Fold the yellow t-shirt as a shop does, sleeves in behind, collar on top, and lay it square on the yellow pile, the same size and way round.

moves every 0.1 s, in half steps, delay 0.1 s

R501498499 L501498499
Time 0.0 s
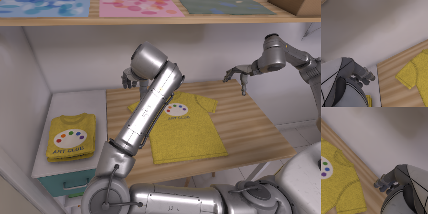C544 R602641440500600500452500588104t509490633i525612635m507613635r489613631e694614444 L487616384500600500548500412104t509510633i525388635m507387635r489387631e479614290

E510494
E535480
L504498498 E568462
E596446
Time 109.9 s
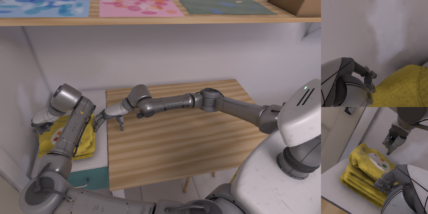C544 R452679392478597488405476481104t509490633i525612635m507613635r489613632e572651422 L394669375495600498598505521000t527415603i531386634m505456571r489459564e441630294

R503498500 L501524499i501496497
L503524500i501496497
L504520501i501496497
L507514501i501496497
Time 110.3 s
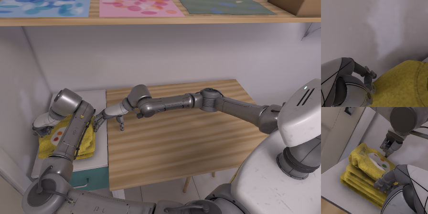C544 R452679392478597488405476481104t509490633i525612635m507613635r489613632e572651422 L393674375495600498598505521000t527415603i531386634m505456571r489459564e442633294

L510508501i500496497
L513502504i500496497
L513498507i500496497
L514498509i501496497
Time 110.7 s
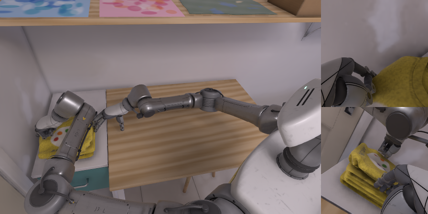C544 R452679392478597488405476481104t509490633i525612635m507613635r489613632e572651422 L394677376495600499598505521000t527415603i530385634m505456571r489459564e442634294

L516498507i501496497
L514498506i501496497
L513496507i501496497
L511496506
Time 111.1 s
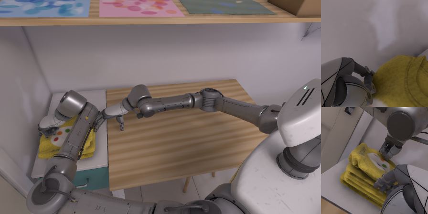C544 R452679392478597488405476481104t509490633i525612635m507613635r489613632e572651422 L397677378495600499598505521000t527415603i531385634m505456571r489459564e443635296

L510496504i500496497
L508498503i500496497
Li501496496
Li501495496
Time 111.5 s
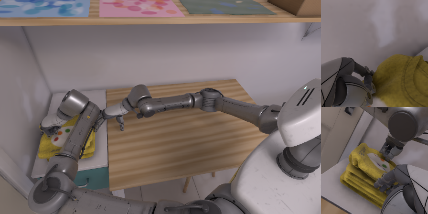C544 R452679392478597488405476481104t509490633i525612635m507613635r489613632e572651422 L398677379495600499598505521000t527415603i530385634m505456571r489459564e443635297

Li501497496
Li500499499
hold
Li500501501
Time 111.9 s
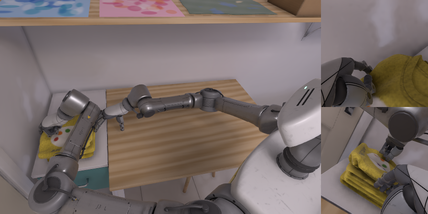C544 R452679392478597488405476481104t509490633i525612635m507613635r489613632e572651422 L398677379495600499598505521000t527415602i531380630m505456570r489459564e443635297

Li500501501
L503496500
L504492499
L506488500
L507488501e500492508
L508490503e500492508
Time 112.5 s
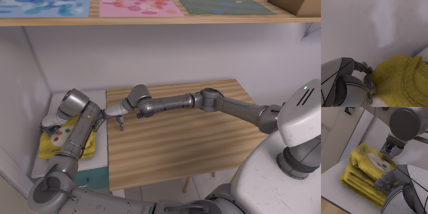C544 R452679392478597488405476481104t509490633i525612635m507613635r489613632e572651422 L398676379495600499598505521000t527415602i531381631m505456570r489459564e443635297

L508492503
L510494504
L513496504
L513496504
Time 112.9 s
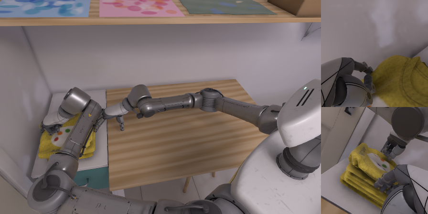C544 R452679392478597488405476481104t509490633i525612635m507613635r489613632e572651422 L400675380495600499598505521000t527415602i531381631m505456570r489459564e443634297

L510498504
L508498503
hold
hold
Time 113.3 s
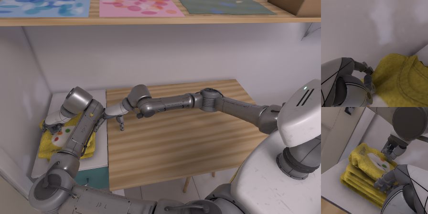C544 R452679392478597488405476481104t509490633i525612635m507613635r489613632e572651422 L401675380495600499598505521000t527415602i531381631m505456570r489459564e443634298

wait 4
R507498501 L499498499
R510498501 L493498499i500501501
R516498502 L489500494
R518496502 L487500493i500501500
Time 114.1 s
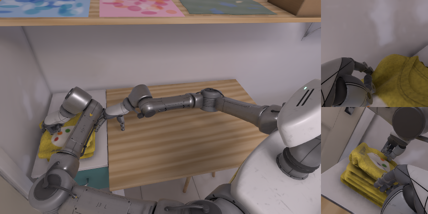C544 R453679392478597488405476481104t509490633i525612635m507613635r489613632e573651423 L400675380495600499598505521000t527415602i531381631m505456570r489459564e443634298

R521494504 L486498491
R524494504 L484494493
R527492504 L486490494i500499500
R530490504 L486486494
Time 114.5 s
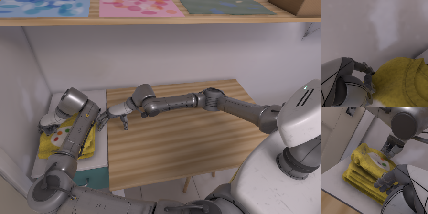C544 R457678393478597489405476481104t509490633i525612635m507613635r489613632e576652425 L397675379495600498598505521000t527415602i531382631m505456570r489459564e443634297

R531484509 L492478494
R534480512 L497470494
R537474512 L503462497
R540472512 L507456499
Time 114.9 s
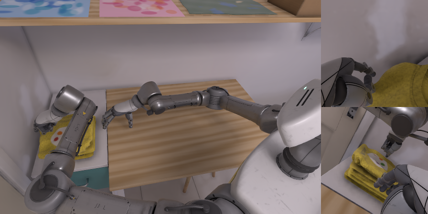C544 R463675395478597488405476481104t509490633i525612635m507613635r489613632e581651428 L395671378495600499598505521000t527415602i531381631m505456570r489459564e442632296

R535472510499504499500 L513456499500506500500e496476499
R530474510499506499500 L516456496500512500500
R528476509497508497500 L517454494500518500500
R528476509497508497500 L521452496499520499500
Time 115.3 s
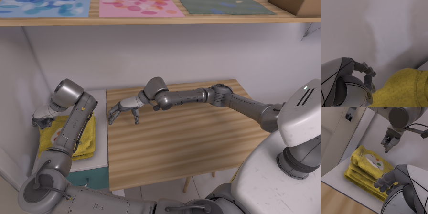C544 R470670397478597489404476484104t509490633i525612635m507613635r489613632e586650431 L397662377495600499599505516000t527415602i531381631m505456570r489459564e441627295

R532472510497510497500 L524448496499522499500
R535470513497510497500 L525444495499524499500
R539468514497512497500 L528444492500526497500
R539468514496512499500 L533444490500526497500
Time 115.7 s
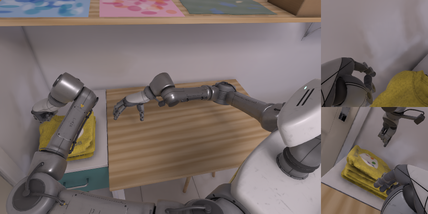C544 R476664399479597488403478491104t509490633i525612635m507613635r489613632e591648434 L401652377495600499600505499000t527415602i531381631m505456570r489459564e439623290

R541466516496512499500 L538444490500528497500
R541466519496512496500 L540442489499528499500e496470473
R542464520496514496500 L543444489499528499500e496468476
R542466520496514496500 L544442488500530497500
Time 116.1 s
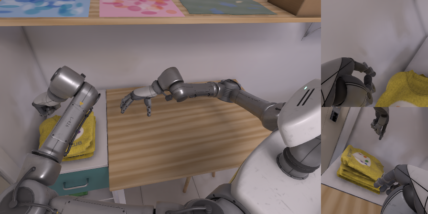C544 R484658403479597487402479501104t509490633i525612635m507613635r489613632e597646437 L408641374496600499598504480000t527415602i531381631m505456570r489459564e438617284

R544466522497514497500 L547444485500530497500
R542464523497512497500 L548444483500530497500
R544466524496512496500 L551446483500530497500
R541468524494512497500e535474513 L552448482500528497500
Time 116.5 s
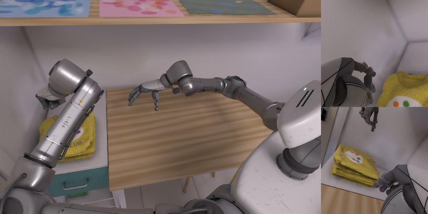C544 R492651407480597487402481511104t509490633i525612635m507613635r489613632e603643440 L417630372497600500591502460000t527415602i531381631m505456570r489459564e438612277

R538470524496514499500 L552452482499528499500
R537470526497512497500 L551456481499526499500
R537472526497512497500 L551460481500526497500
R534472523497510497500 L550462482500524497500
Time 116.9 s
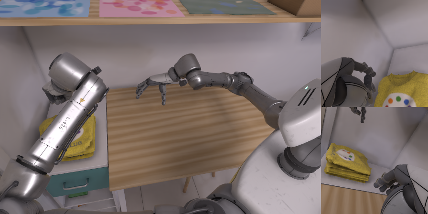C544 R500645413480597485403483520104t509490633i525612635m507613635r489613632e610638442 L428621368498600500582502443000t527415602i531381631m505456570r489459564e438607272

R532476521497510497500 L548466483500522497500
R530476521497510497500 L545470483499520499500
R528480520497508497500 L543474483499520499500
R523482517499508499500 L538476485499518499500
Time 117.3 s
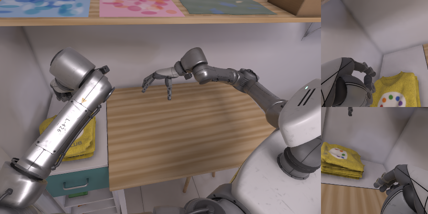C544 R506640417481597485405486527104t509490633i525612635m507613635r489613632e616634444 L437614365499600500572501430000t527415602i531381631m505456570r489459564e438603268

R515488510 L524484490
hold
hold
R500500500
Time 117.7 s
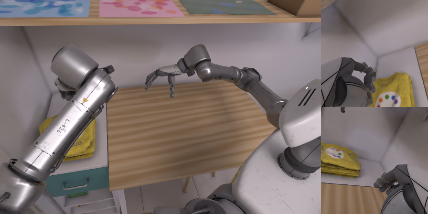C544 R508639419481597485406486530104t509490633i525612635m507613635r489613632e619632444 L441612363499600500567501426000t527415602i531381631m505456570r489459564e439602266

hold
hold
L483516517500488500500
L463536537500474500500
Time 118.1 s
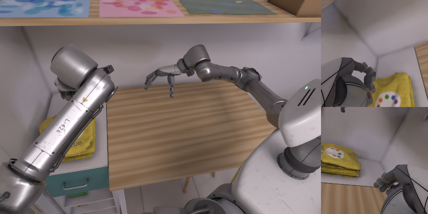C544 R508639419481597485406486530104t509490633i525612635m507613635r489613632e618632444 L441612363499600500568500427000t527415602i531381631m505456570r489459564e439602266

L453548546501468501500
L453548544500468503500
L454548539501468504500
L454546536501466504500
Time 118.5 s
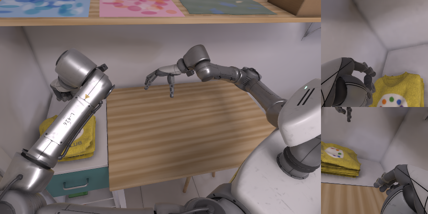C544 R508639419481597485406486530104t509490633i525612635m507613635r489613632e618632444 L431622372499600499582500443000t527415602i531381631m505456570r489459564e438606275

L453548535501468504500
L453548535500468503500
L453550532501468501500
L456548529501470504500e505518545
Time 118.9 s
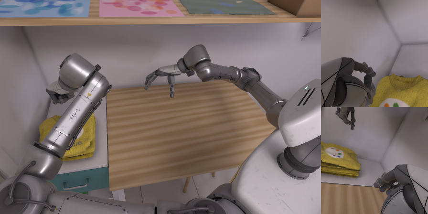C544 R508639419481597485406486530104t509490633i525612635m507613635r489613632e618632444 L421632380498600499593501463000t527415602i531381631m505456570r489459564e438612285

L456546527501470504500e508520542
L457544525501470504500
L457546522501470504500
L456546521501472504500
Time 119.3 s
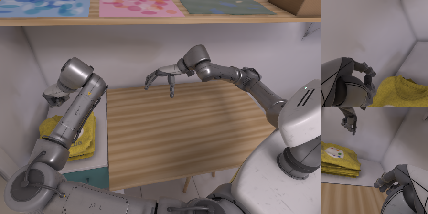C544 R508639419481597485406486530104t509490633i525612635m507613635r489613632e618632444 L411641385497600499599503483000t527415602i531381631m505456570r489459564e440616293

L455544519500474503500
L456542518500474503500
L457542517501474504500
L459542515503474503500
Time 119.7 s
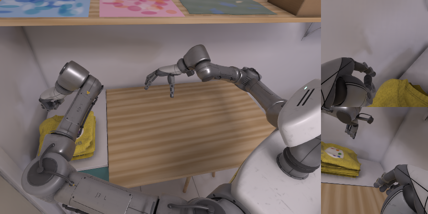C544 R508639419481597485406486530104t509490633i525612635m507613635r489613632e618632444 L402651389496600499600504502000t527415602i531381631m505456570r489459564e442620302

L462540512501476501500
L467538510500478503500
L475538505501484504500
L480540506501490504500
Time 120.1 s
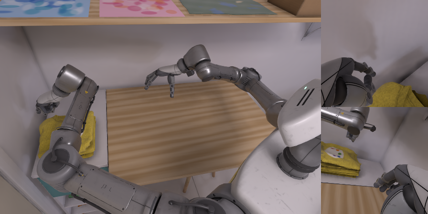C544 R508639419481597485406486530104t509490633i525612635m507613635r489613632e618632444 L394659392496600498598505518000t527415602i531381631m505456570r489459564e445623311

L484540501501494501500e510514521
L490538501e508512514
L492536500
L494538500
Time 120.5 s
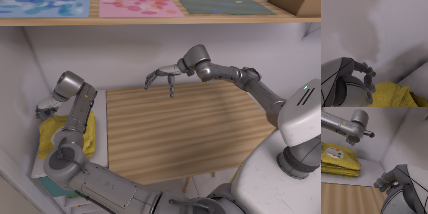C544 R508639419481597485406486530104t509490633i525612635m507613635r489613632e618632444 L391667393495600499598505521000t527415602i531381631m505456570r489459564e447626314

L496534499
L500532497
L503526497
L507520499
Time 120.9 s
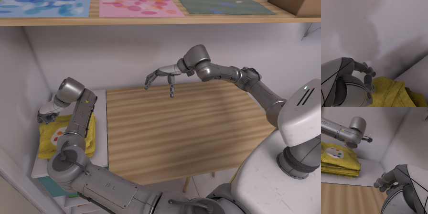C544 R508639419481597485406486530104t509490633i525612635m507613635r489613632e618632444 L390675393495600499598505521000t527415602i531381631m505456570r489459564e448630314

L510510501
L514506503
L517500503
L517498503
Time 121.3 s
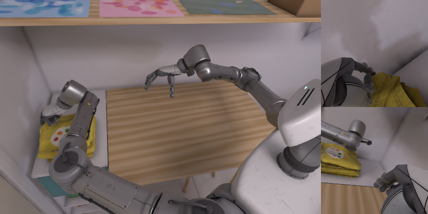C544 R508639419481597485406486530104t509490633i525612635m507613635r489613632e618632444 L392678394495600499598505521000t527415602i531381631m505456570r489459564e448632314

L517498506
L517498506
L517498506i500501500
L516498504
